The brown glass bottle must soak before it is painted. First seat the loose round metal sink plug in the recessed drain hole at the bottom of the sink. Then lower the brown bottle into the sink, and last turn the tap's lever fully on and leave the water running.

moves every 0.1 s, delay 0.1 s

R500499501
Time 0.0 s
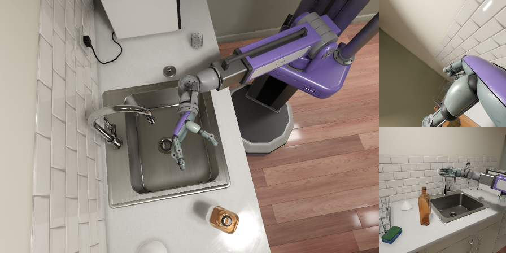C572 R508662285559493420419494441093t515490622i521603619m504605623r487605619l472601598e523674354

hold
Ri501500500r500493502l500498501
Ri502500500m501500500r500464501l501481507
Rm502500500r501442485l504457503
Rm502500500r503440464l509440482
Ri501500500r504463462l509453467
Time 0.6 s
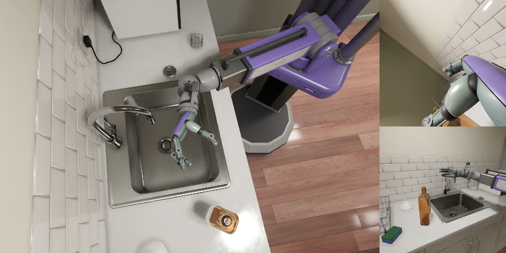C572 R508662285559493420419494441093t515490622i523603619m505605623r487557615l474570605e523674354

Rr503485473l507475471
Rr501498490l502495487
Rr500498494l502498494
R500502506501500501500t500504500i500497501m500496500l501499497
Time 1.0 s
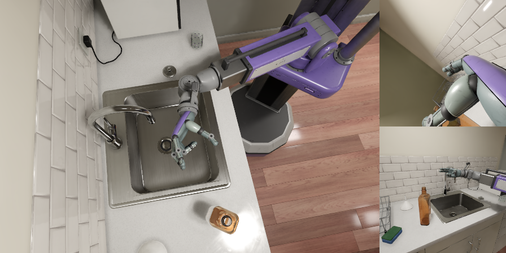C572 R508662285559493420419494441093t515490622i524603619m506605623r491533581l481533574e523674354

R498505514503501502500t500507500i500494502m500493500
R495510527507501503500t500510500i500491503m500490500r500500499
R493515540510502505500t500511500i500492502m500489500
R491519549513502507500t500511500i500491502m500489500
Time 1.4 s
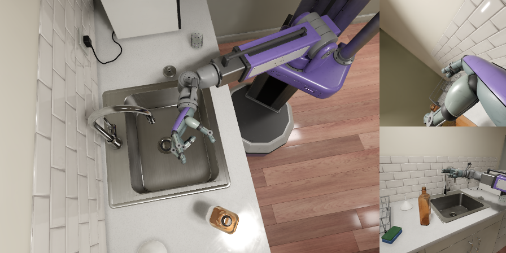C572 R507665293558500419419495442082t515499622i524596621m506596623r491531579l481532571e523673362

R490520552515502508500t500511500i500491501m500489500
R489520553517502508500t500510500i500490501m500489500
R489520553518503509500t500507500i500489500m500489500
R488520552519503509500t500506500i500489500m500489500
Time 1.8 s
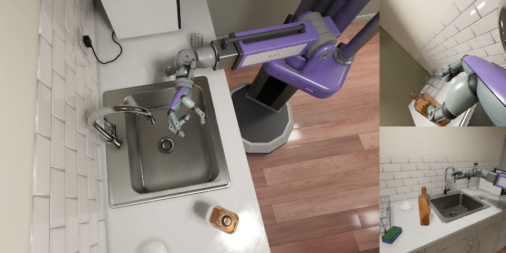C572 R502674314554523419417498444057t515512622i524584623m506582623r491532579l481532571e522670379

R488521551519503510500t500505500i500490500m500495500
R488520550519502510500t500506500i500496500m500496500
R488519548519502510500t500506500i500497500
R488519547519503509500t500500499i500496499m500496499r500500499l501500499
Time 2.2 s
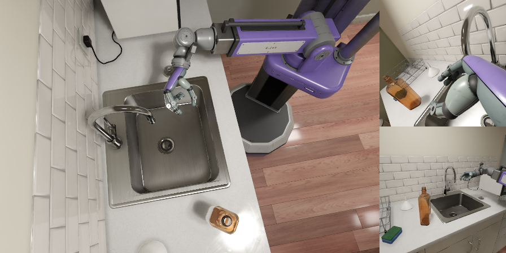C572 R497684334546550426415501448040t515519622i524574623m506574623r491532579l481532571e521666393

R488519546519503509500t500496500i500499500m500499500l501500500
R488519546519503510500t500499500
R488520546519502510500t500504500
R488521546519503509500t500508499i500497500m500497499r500499499l501500499
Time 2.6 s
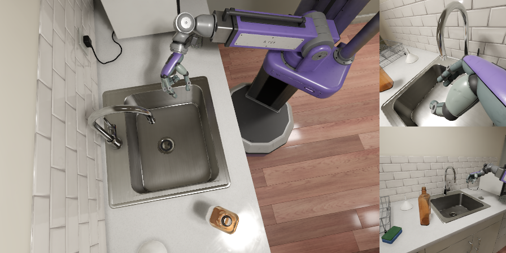C572 R492693354535572440412503452040t515518622i524573623m506573623r491532578l482532571e522664402

R488521545519503509500t500502500i500499500m501500500l501500500
R488521545519503510500t500502500i500499500m500499500
R487523546519503510500t500499500i500502500m500502500
R487525547519503509500m500501500l500501501
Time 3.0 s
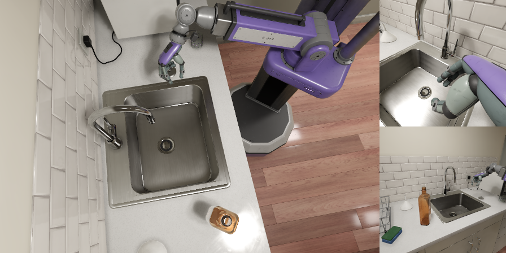C572 R486702373522589459410503457034t515523622i524571623m506572623r491531578l482532570e524665409

R487528547519503509500
R487530545519502509500
R487533544518502509500
R489535537516502508500
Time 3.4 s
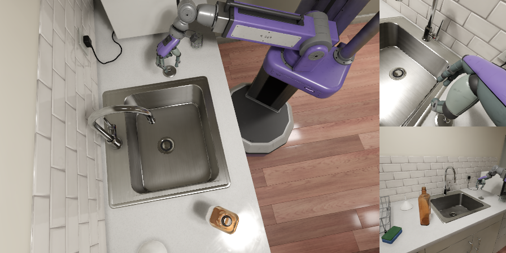C572 R480714393510598482408502461035t515522622i524573623m506573623r491531578l481532571e524671415

R492534528513502507500
R495529518510502505500
R497522509507501503500
R499513502
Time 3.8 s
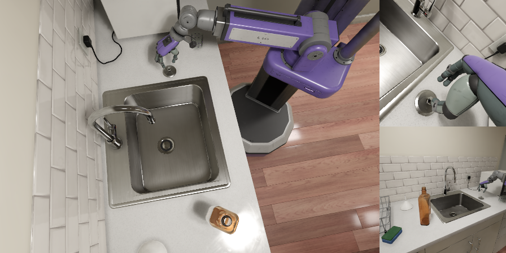C572 R477727404501600498407500464035t515522622i524573623m506573623r491531578l481532571e526680417

R500506500502500501500
hold
hold
hold
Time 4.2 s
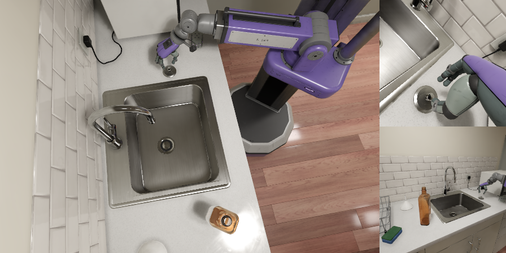C572 R477730405500600500407500464035t515522622i524573623m506573623r491531578l481532571e526681416

hold
R500508500
R499516500
R499522500
R499524500
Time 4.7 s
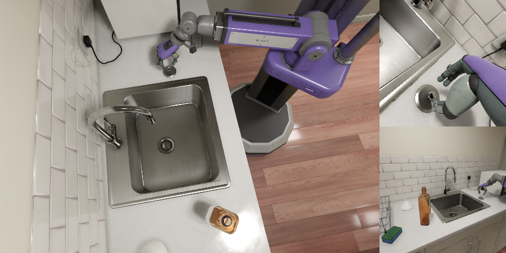C572 R476734405500600500407500464035t515522622i524573623m506573623r491531578l481532571e526686416

R499520500500500501500
R500514500
R500506500
hold
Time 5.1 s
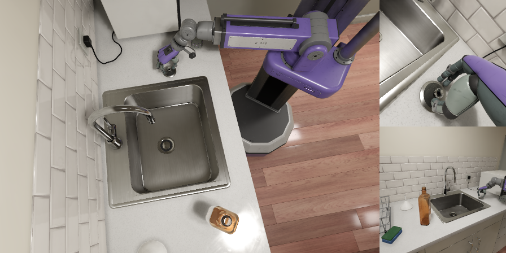C572 R476742405500600500407500464035t515522622i524573623m506573623r491531578l481532571e526691416

hold
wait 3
R501499499
hold
hold
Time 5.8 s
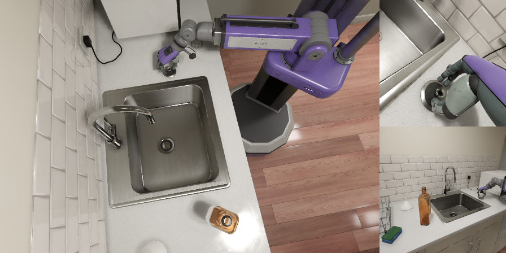C572 R476742405500600500407500464035t515522622i524573623m506573623r491531578l481532571e526691416

hold
Rt500503500i500496500m500497500
Rt500507500i500493500m500493500
Rt500510500i500490499m500491500
Rt500511500i500489499m500490500
Rt500509500i500496500m500495500
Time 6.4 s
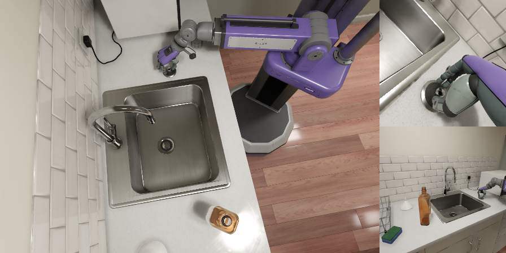C572 R476742405500600500407500464020t515530622i524564623m506565623r491531578l481532571e526691416

Rt500498500i500498500m499500500
Ri500498500
Rt500505499i499499500m500496499l501500500
Rt501513496i499496499m500493498r500500497l501499497
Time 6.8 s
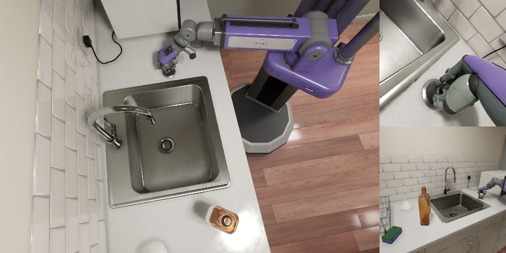C572 R476742405500600500407500464017t515530622i524560622m506563623r491531578l481532571e526691416

Rt502519493i499493498m500490496r500499496l502499496
Rt501518493i499492498m500489496r500499496
Rm500489495r500499496l502500496
Rt501516494r500499496l502500496
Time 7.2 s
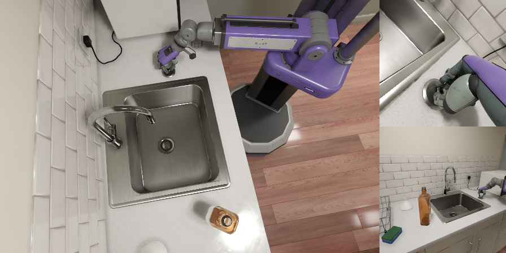C572 R476742405499600500407500464011t516534621i524558622m506562623r491530574l482531566e526691416

Rt500511496i499498499m499491496r500499496l501500496
Rr500499496l501499496
R500498500r500499496l501500496
R501491498i499497499m500492497r500499496l501500496
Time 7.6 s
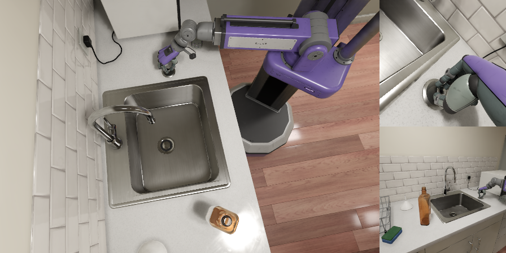C572 R476742405500600500407500464012t516534622i523559622m506562623r492529570l483531561e526691416

R501484494r500499496
R500478482
R498475468r500500497l500500499
R498480455499501499500
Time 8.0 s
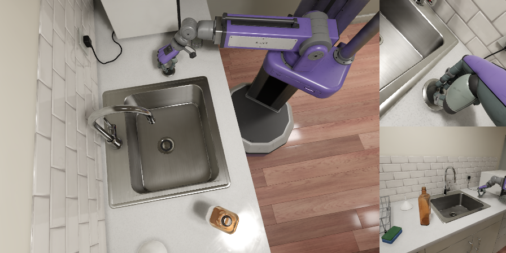C572 R476735400500600500407500464012t516534622i523559622m506562623r492528566l484531557e526685410

R497487448t500513495i500496499m500490496
R497495445t500515495i499495499m500489496r500501498
R497501445t500516494i499494499m500488495
R497507446r500501498
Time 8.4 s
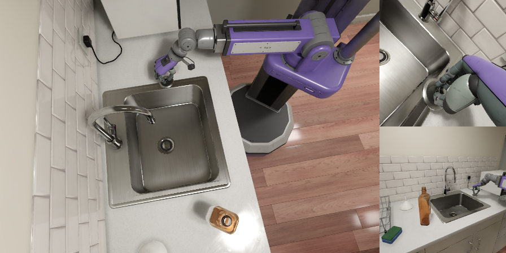C572 R475731379501600500406500465011t516534622i523558622m506562623r492528565l483531556e524682393

R497513447500501500500
R497519450
R497524450
R497525451
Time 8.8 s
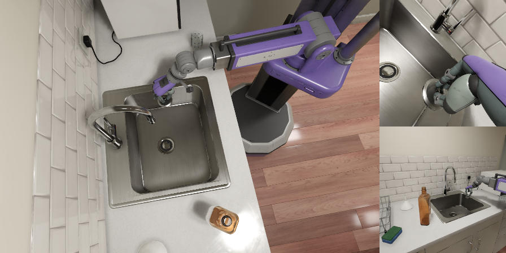C572 R474737357501600500406501466011t515534622i523558622m507562623r492529564l483531556e522688376

R497526452
R497527454499501501500
R497529455
R497533458
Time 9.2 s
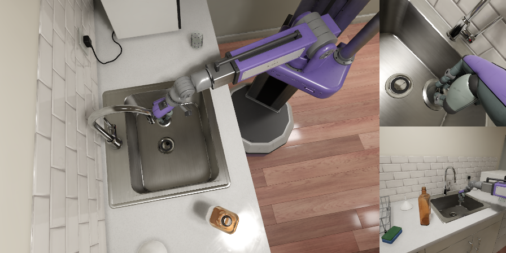C572 R472749338500600500406500467011t515534622i523558622m507562623r492529564l483531556e520698359

R497535463
R498535473
R500532483
R500525492
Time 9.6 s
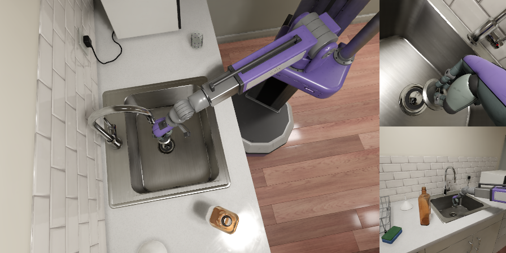C572 R471763324500600500406500467011t515534622i523558622m507562623r492529564l483531556e518710349

R500516497500501500500
R501508500t501513495i499497499
Rt501511497i500499500m499490496
hold
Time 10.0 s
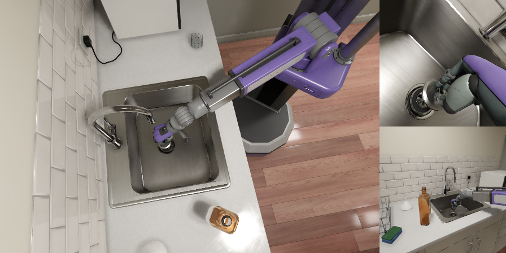C572 R471769322500600500405500467011t515534622i523558622m507562623r492529564l483531556e518714347

Rt501511496
Rt500511496
hold
hold
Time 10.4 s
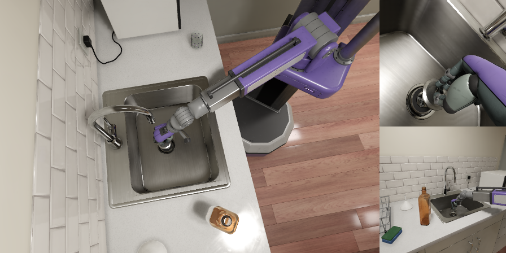C572 R471769323500600500405500467012t516534622i524558622m506562623r492529564l483531556e518714348

R500499501
hold
Rt500512495i499497499m500490495
Rt500513495m500489495
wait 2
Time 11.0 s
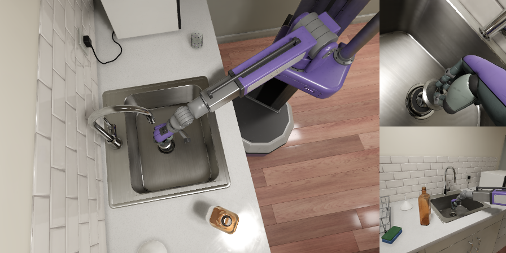C572 R471769323500600500405500467012t516534622i523558622m506562623r492529564l483531556e518714348

R501506500t500514495
R502515500m499489495
R502524500i499496499
R502527500t500515494m499488495
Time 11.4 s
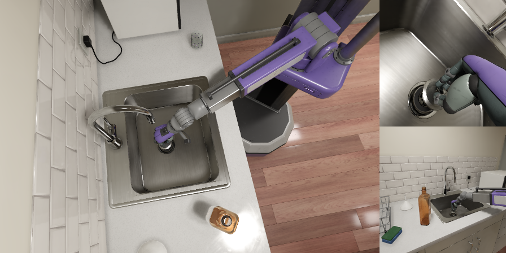C572 R472775322500600500405500467011t516534622i523558622m506562623r492529564l483531556e518719347

R501525500
R501520500
R501515501
R501511500
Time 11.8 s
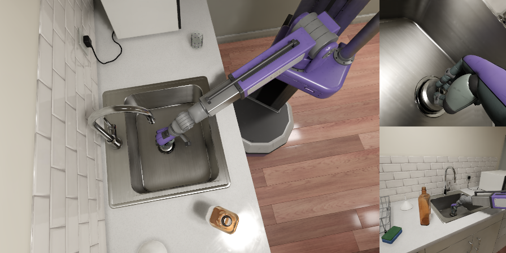C572 R472784322500600500405500467011t516534621i523558622m506562623r492529564l483531556e518726347

R500510500
R500512501
R500513501
R500515501t501516494i499495499m500491497
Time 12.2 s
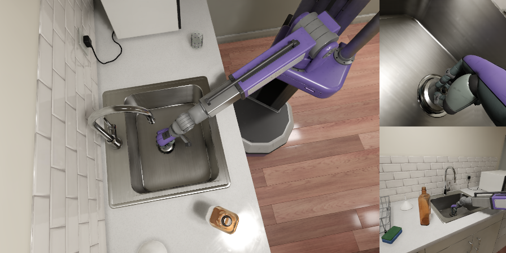C572 R472786322499600499406499467010t516535621i523557622m506561622r492529564l483531556e518728347

R500516501500500499500
hold
hold
R500507500t500512496i499497499m500493498
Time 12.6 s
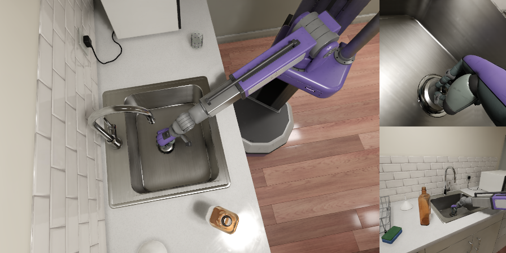C572 R472786322499600499406499467009t517535620i523557622m506561622r492529564l483531556e517729347

R500500500t500504499i500499500m500498500r500500499
R500498501t500499500i500501500m500501500r500500501
Rr499500500
Ri500501500r500500499
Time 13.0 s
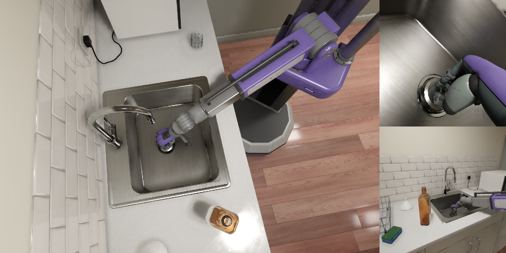C572 R472786322500600500406500467013t517533621i523559622m506563622r492529565l483531556e518728347

Rt500499499i500501500m500501499r500500499
Rt500497500i500503501m500503500
Rt499494500i500508501m500506500r500500503l500500503
R500499500t499495501i500509501r499501506l500500505
Rt499497501i500506500m501502500l499501510
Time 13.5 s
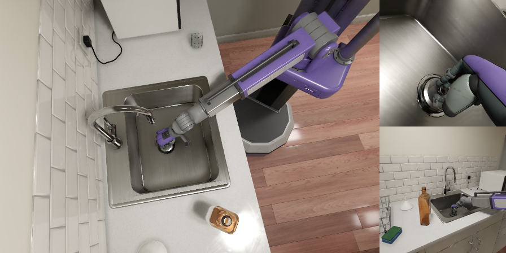C572 R472786322500600500406500467024t516528621i523566623m506568622r492529568l483531559e518728347

Rt499498501i500503500m501501501l500500506
Rr500501503
Rr500501503l500500505
Rr500501503
Rr500501503
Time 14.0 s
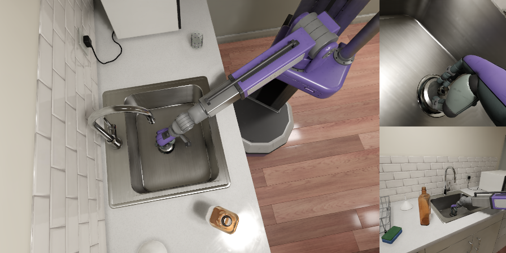C572 R472786322500600500406500467028t515526622i523569623m507569623r492530574l482531567e518728347

Rr500501503l501501502
hold
R501498500t500499500i500501500m500501500l500501501
R501491500t500496500i500505499m499505499l500501501
R502480499t500492500i500508500m500508500l500501501
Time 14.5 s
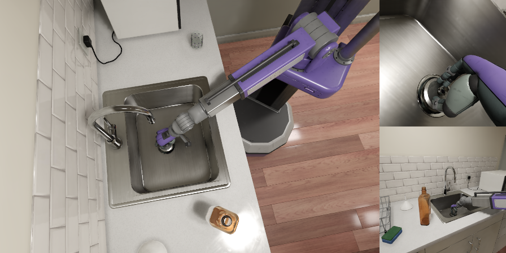C572 R472785322500600500406500467029t515525622i523569623m507570623r492532578l482532569e518726347

R505466496499501500500t500490500i500510500m500510500l500501501
R510455491498502500500t500492500i500508500
R516450486495504500500
R522450482492506501500
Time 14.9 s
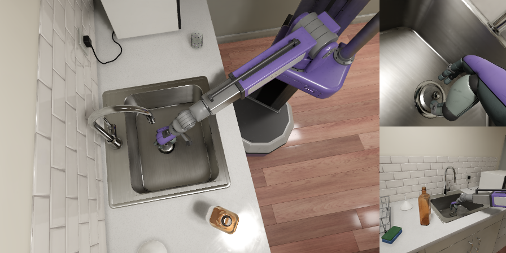C572 R475771320500600498405499469050t515515622i523580623m506580623r492532578l482532570e522713345

R526452478490508501500
R528454476488509501500
R529455476488510500500
R530456476487510500500
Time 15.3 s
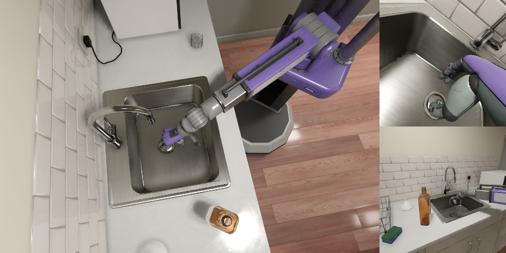C572 R485751310498599483402494481052t515514622i523581623m506581623r492532578l482532570e535699342

R530457477487510501500
R530457477487510501500
R530456477486511501500
R530456477486511501500
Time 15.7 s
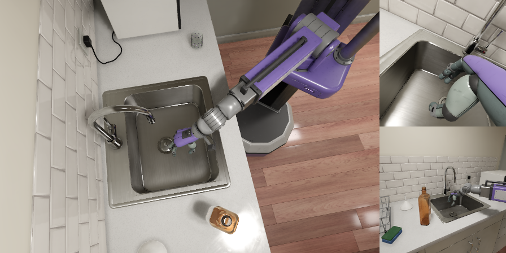C572 R499731299492593464400491499052t515514622i523581623m506581623r492532578l482532570e549688338

R530456478486511501500
R530456477486511502500
R530457476486511502500
R530457475486510501500
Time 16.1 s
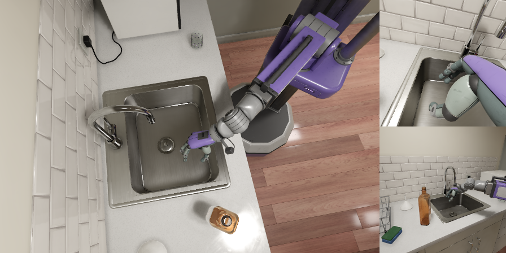C572 R509715290484586451402490515052t515514622i523581623m506581623r492532578l482532570e563677332

R530458473486510501500
R530459472486510501500
R529460471486510502500
R529461469487510502500
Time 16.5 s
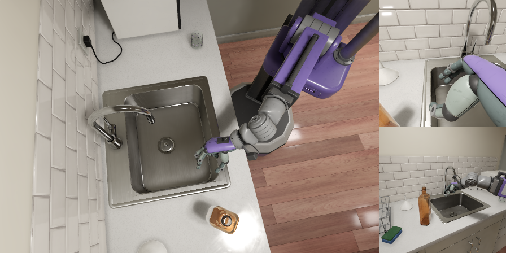C572 R523695277473573437406493533052t515514622i523581623m506581623r492532578l482532570e575668324

R529463467488509501500
R528465466488508501500
R524470468490507501500
R520477472492505501500
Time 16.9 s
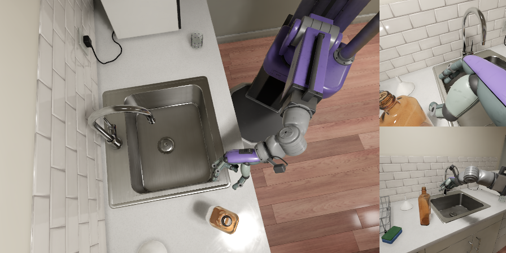C572 R533682265465563431410498544052t515514622i523581623m506581623r492532578l482532570e586660311

R514483478494504501500
R509489486
R504495494498501500500
R501498499
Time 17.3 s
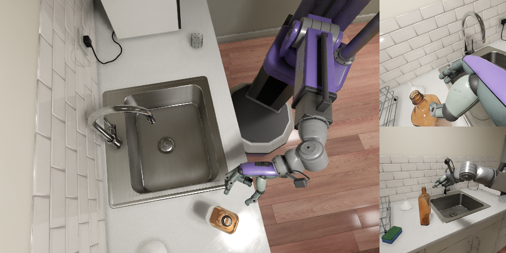C572 R538676256460558429413500549052t515514622i523581623m506581623r492532578l482532570e591657304

hold
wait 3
R499500502
hold
hold
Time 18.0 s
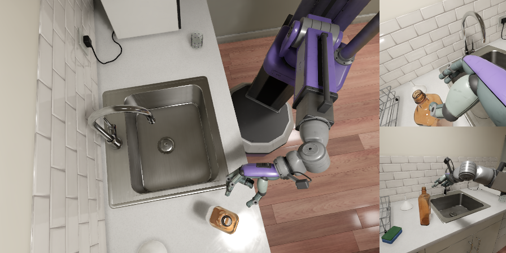C572 R538676256460557428413500549052t515514622i523581623m506581623r492532578l482532570e591657304

hold
R497503497
R493507491
R489512484
R486515480
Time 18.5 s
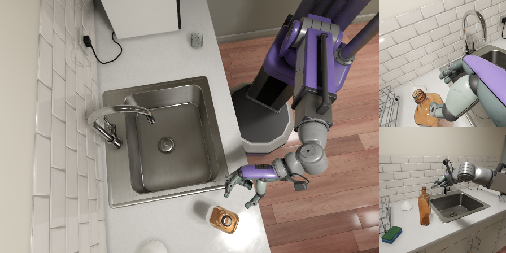C572 R537678254460557428413500549052t515514622i523581623m506581623r492532578l482532570e589659300

R485517479
R486516480
R489514483
R491511486
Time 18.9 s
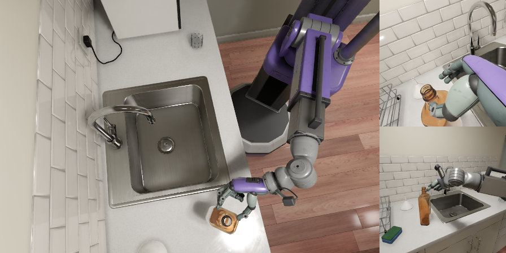C572 R531685244460557428413500549052t515514622i523581623m506581623r492532578l482532570e584664292

R493509490
R495505494
R498502498
hold
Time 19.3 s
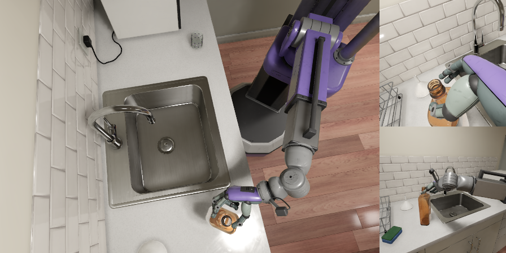C572 R529688240460557428413500549052t515514622i523581623m506581623r492532578l482532570e582667288

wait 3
Rt500501500i500498500m500498500
Rt500505500i500495500m500495500
Rt500508500i500491500m500491500
Rt500510500i500490500m500490500
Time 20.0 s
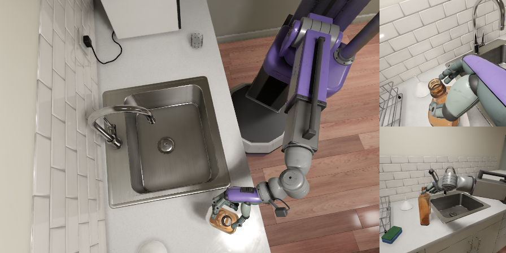C572 R529689240460557428413500549046t515517622i523578623m506577623r492532578l482532570e582667288

Rt500504500i500489500m500489500
Rt500493500i500489500m500489500
Rt500502499i500498499m500498499
Rt501515496i499496498m500495497r500499497l501499498
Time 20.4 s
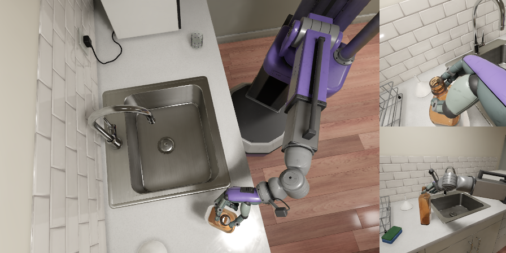C572 R529689240460557428413500549030t515519622i523564623m506565623r492532578l482532570e582667288

Rt502529491i499491497m499491495r500499496l501499496
Rt503529490i499487496m499486494r500499496l502499496
Rm499484494r500499496l502500496
Ri498487496r500499496l502500496
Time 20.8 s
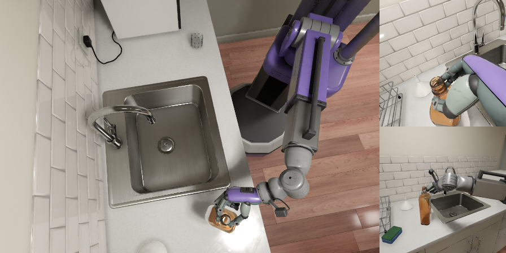C572 R529689240460558428413500549024t515525621i524564622m506565622r492531574l483531566e582667288

Rt503527490r500499496l501499496
Rr500499496l500499496
Ri499488497r500499496l500499496
Rt503528489r500499496
Rr500499496l501500498
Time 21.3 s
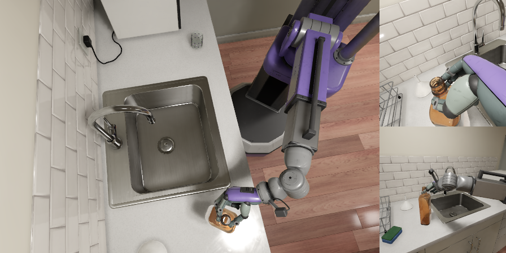C572 R529689240460558428413500549024t515525621i524563622m506565622r492529568l483530559e582667288

Rr500500496l500501498
R500498502
hold
Rr500500497
R500498501
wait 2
R499491503
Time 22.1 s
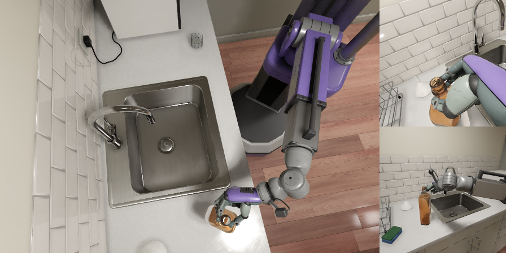C572 R529689240460558428413500549024t515525621i524563622m506565622r492529564l483531556e582667288

R498484507500501500500
R495475516500503500500
R492470526500504500500
R487472538501504500500
